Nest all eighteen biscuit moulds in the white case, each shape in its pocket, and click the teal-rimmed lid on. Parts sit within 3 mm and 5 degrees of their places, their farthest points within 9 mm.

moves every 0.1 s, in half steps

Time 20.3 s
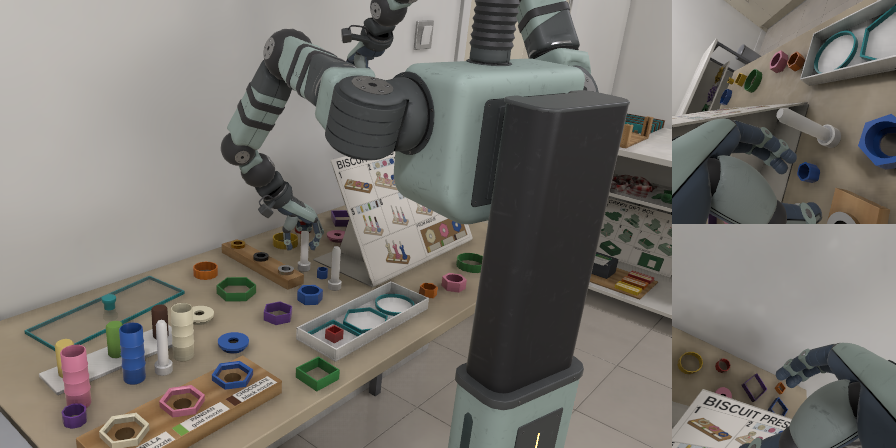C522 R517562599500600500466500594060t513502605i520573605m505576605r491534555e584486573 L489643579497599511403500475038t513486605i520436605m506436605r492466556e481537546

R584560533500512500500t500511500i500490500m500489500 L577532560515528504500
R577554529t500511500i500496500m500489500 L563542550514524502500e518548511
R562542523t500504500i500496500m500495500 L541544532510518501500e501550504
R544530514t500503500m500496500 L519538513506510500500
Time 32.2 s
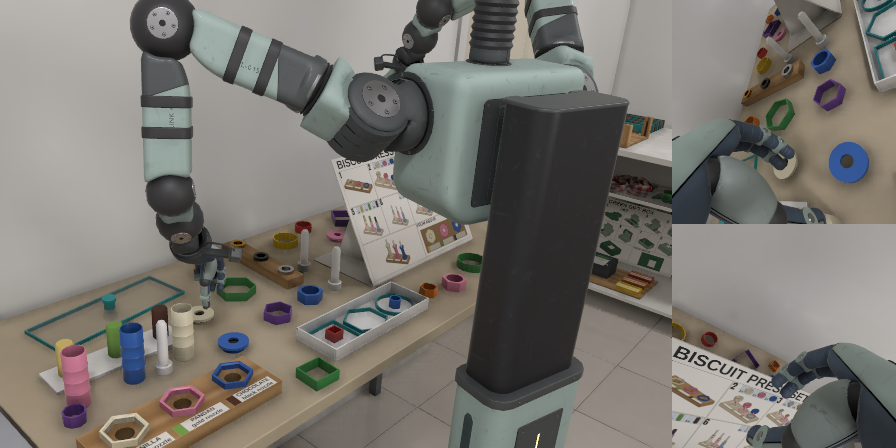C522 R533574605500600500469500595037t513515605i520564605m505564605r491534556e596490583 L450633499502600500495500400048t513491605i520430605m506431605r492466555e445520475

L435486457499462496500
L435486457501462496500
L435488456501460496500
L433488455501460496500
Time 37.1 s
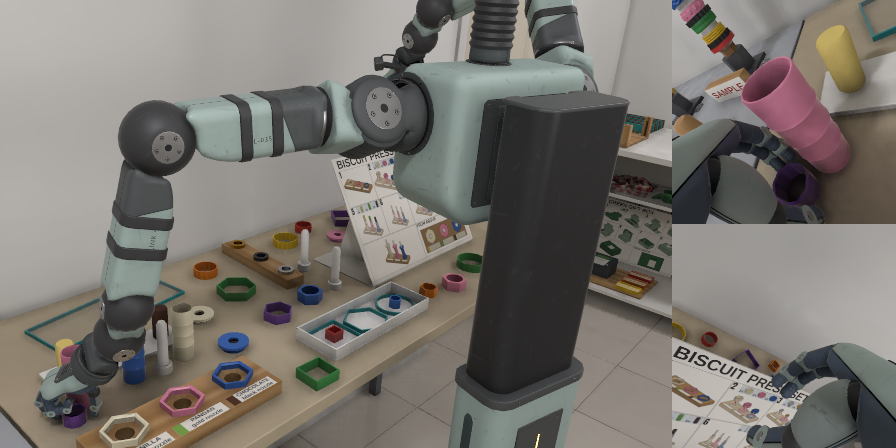C522 R533574605500600500469500595037t513515605i520564605m505564605r491534556e596490583 L408663455500598521600500500041t513488605i520435605m505434606r492466555e449550443

Lt500496500i500505500m500505500
Lt500496500i500505500m500505500
Lt500495500i500505500m500506500
Li500505500m500506500
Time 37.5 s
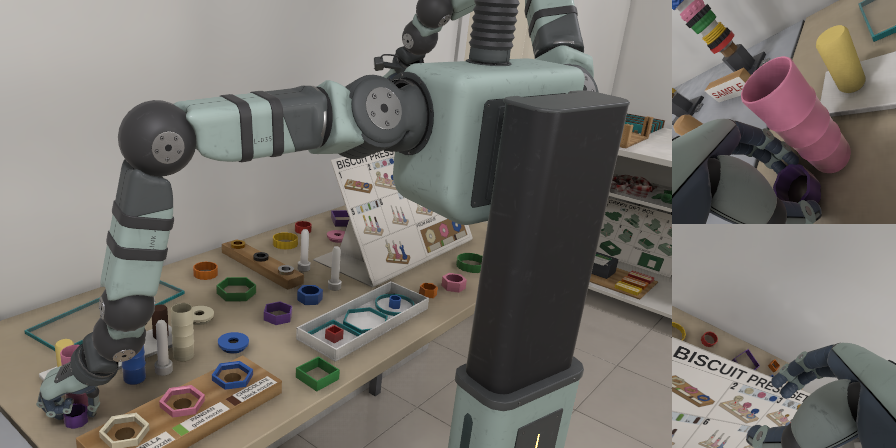C522 R533574605500600500469500595037t513515605i520564605m505564605r491534556e596490583 L408663455500598521600500500032t513484605i520441605m505440606r492466555e449550443

Lt500500499i500505500m500501500
Li500505500m500500499
Lt500496499i499500500m500502499
Lt500490499i499501499m500505499r500500499
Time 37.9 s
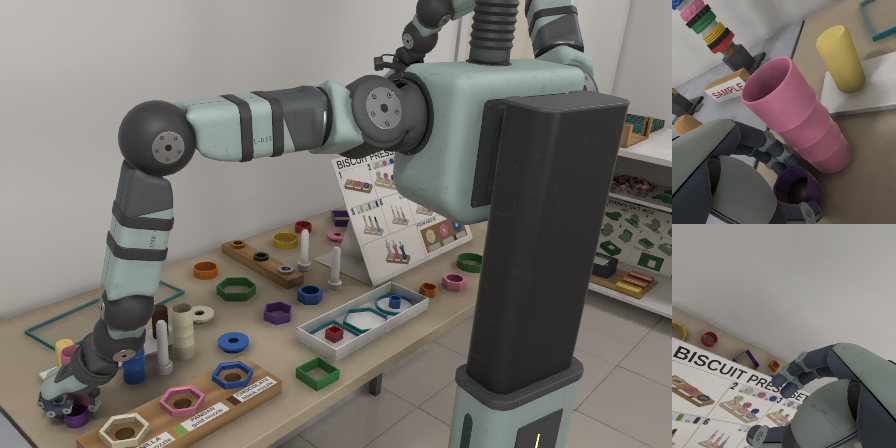C522 R533574605500600500469500595037t513515605i520564605m505564605r491534556e596490583 L408663455500598521600500500031t513485604i520443606m505440605r492466555e449550443

Lt501488499i499502499m500506499r500500497
Li500504499
Lt500491499m500506498
Lr500500498
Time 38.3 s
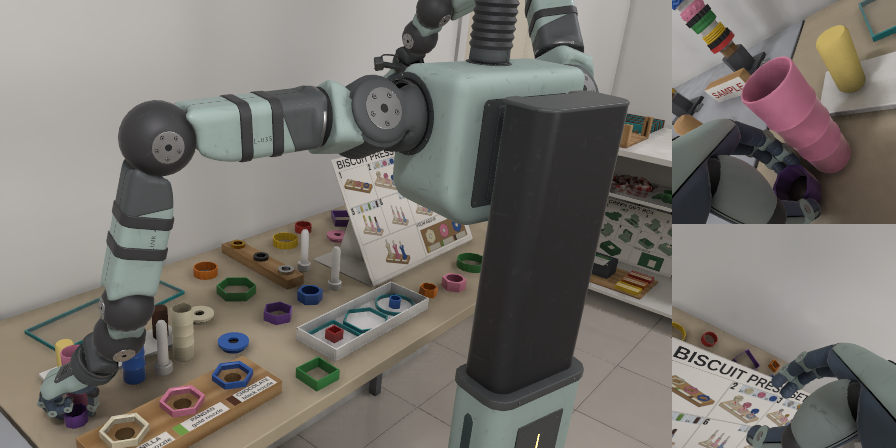C522 R533574605500600500469500595037t513515605i520564605m505564605r491534556e596490583 L408663455500598521600500500029t513484605i520443605m505441606r492466552e449550443

Li499504499r500500498
hold
L502494499t500490498r500500498
L502486499
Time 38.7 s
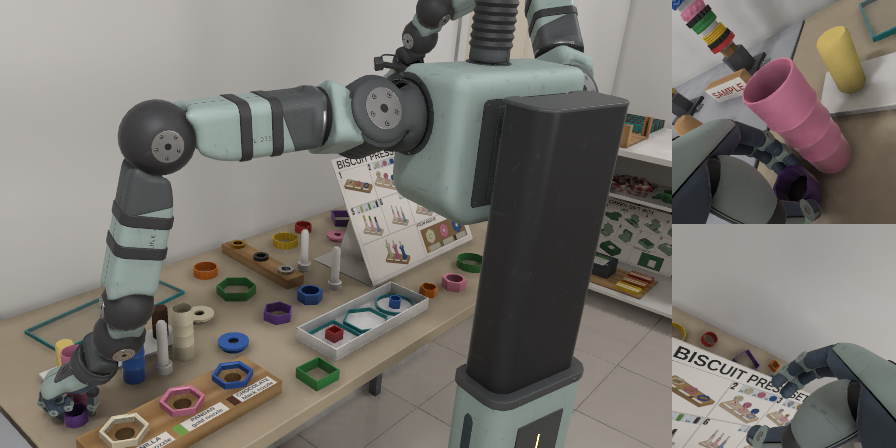C522 R533574605500600500469500595037t513515605i520564605m505564605r491534556e596490583 L408662455500598521600500500029t513484605i520443605m505441605r492466550e449550443

L502474499
L504462501r500499498
L504446493500506500500
L506434479500514500500
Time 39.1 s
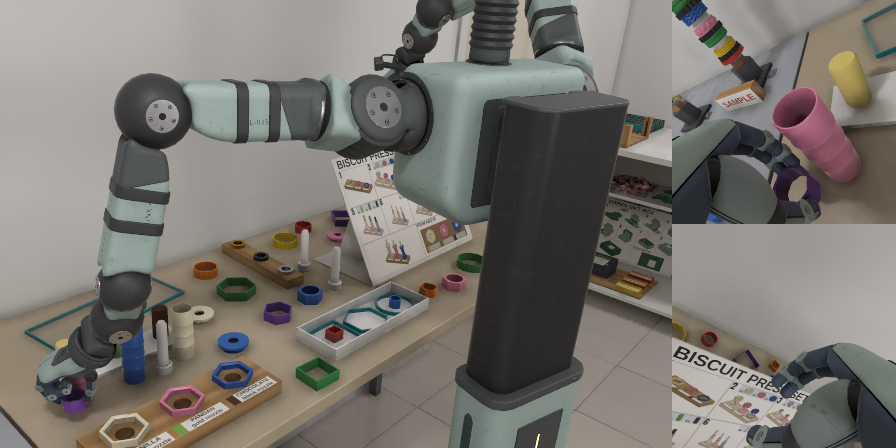C522 R532574605500600500469500595037t513515605i520564605m505564605r491534556e596490583 L408653454501598521600500497029t513484605i520443605m505441605r492465548e448542446

L507422467500524500500
L508412455499532502500r500499499
L514410456501538502500
L524416473502540501500t500488498i500504499m500507498
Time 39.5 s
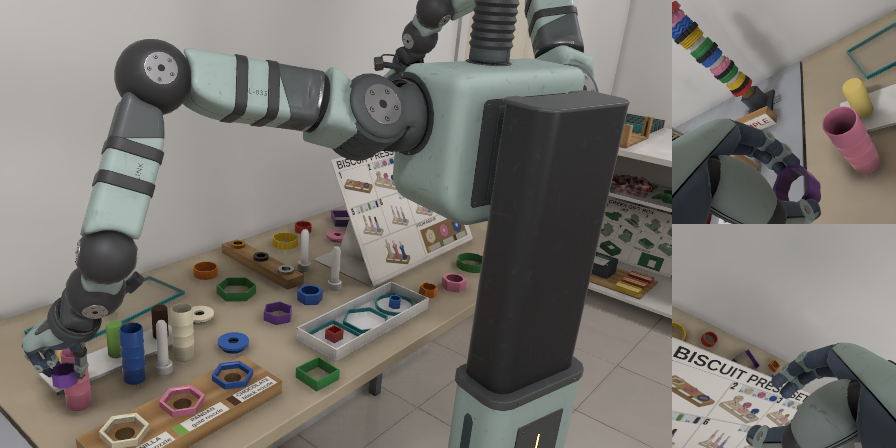C522 R533574605500600500469500595037t513515605i520564605m505564605r491534556e596490583 L410635445505598520597500474029t513484605i520443605m505441605r492464547e447533452

L535432499500540500500t500487498i500505499
L546450529500540500500
L551470549502540501500
L549486557502540501500
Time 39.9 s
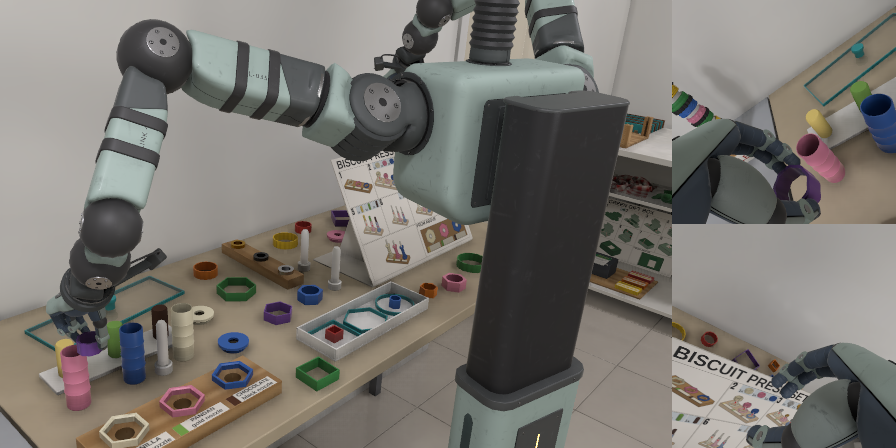C522 R533574605500600500469500595037t513515605i520564605m505564605r491534556e596490583 L419626452510598517585500447029t513483605i520443605m506441606r492464547e446528457

L546496558500540500500e501484513
L544498560500540500500e503482513
L544500560502540499500
L543504557502540499500
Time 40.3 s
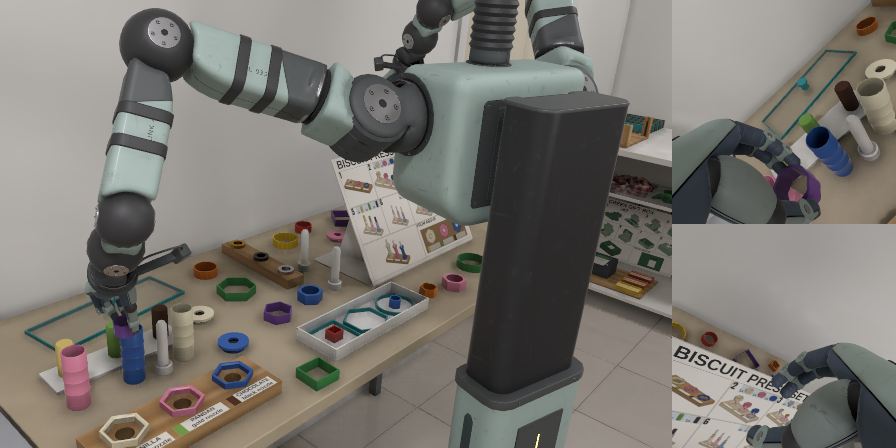C522 R533574605500600500469500595037t513515605i520564605m505564605r491534556e596491583 L428627465515598514566500425029t513483605i521443605m506441606r492464547e446525460

L541506557500540500500
L540506559500540500500
L540504559500540500500
L541504557500540500500
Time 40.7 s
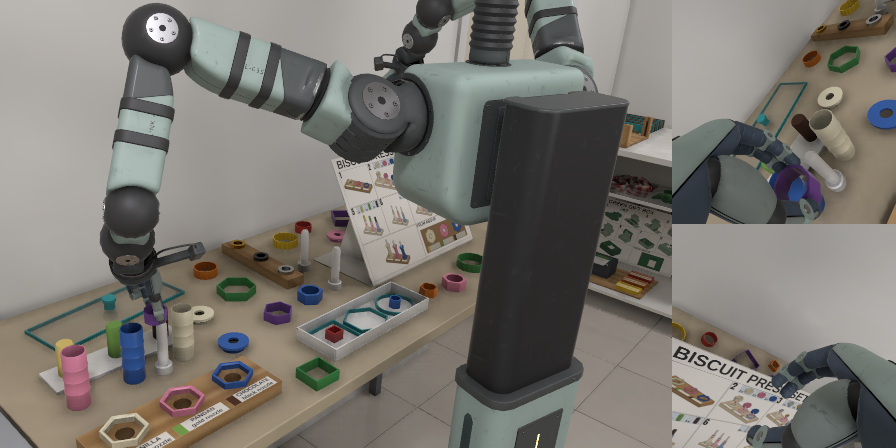C522 R532574605500600500469500595037t513515605i520564605m505564605r491534556e596491583 L436628477519598509542500409029t513483605i521443605m506441606r492464547e445524466

L543506557500538500500
L542506559502538501500
L542504559500540500500
L543504557500540500500
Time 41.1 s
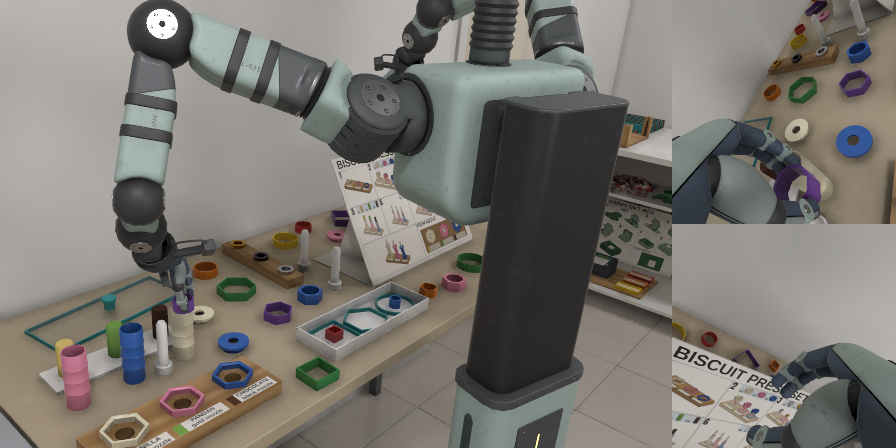C522 R533574605500600500469500595037t513515605i520564605m505564605r491534556e596491583 L444630489520598503514500401029t513483605i521443605m506441606r492464547e444523475

L546504558500540500500
L550504559500540500500
L554504562500540500500
L557502563502540501500
